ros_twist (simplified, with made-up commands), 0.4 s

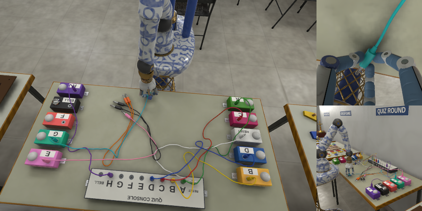R 322 -47 22, -6 2 -100, -26 -96 -1, 15, tips 0 -17 145, 12 8 144, -13 8 145. Base. Camera 857 23 844, -49 -1 -87, -7 100 3

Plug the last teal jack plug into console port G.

twist: {linear: {x: 0.067, y: -0.011, z: 0.180}, angular: {x: -0.11, y: -0.18, z: 0.09}}
gripper: {position: 0.000}
thumb: {thumb_x: 0.000, thumb_y: 0.000, thumb_z: 0.000}
index: {index_x: 0.003, index_y: -0.002, index_z: 0.000}
middle: {middle_x: -0.004, middle_y: -0.003, middle_z: 0.000}
cmd_vel: {linear: {x: 0.000, y: 0.000}, angular: {z: 0.000}}
